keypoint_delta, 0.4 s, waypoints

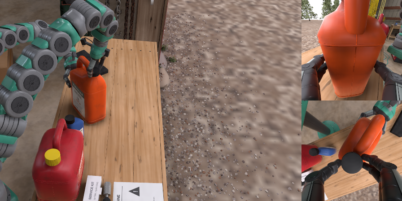R -157 842 1142, -19 98 6, 31 0 95, 46, tips 0 -32 146, 12 31 147, -12 31 147. L -233 992 1243, 47 27 -84, -87 0 -49, 100, tips 0 56 146, 12 -62 148, -12 -60 148. Camera 1990, 7 65 75, 99 -11 0

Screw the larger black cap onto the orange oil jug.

R494501491498499547524499489t500521494i500485496m500484496 L500500500513501507487501492t500479500i500524502m500519501
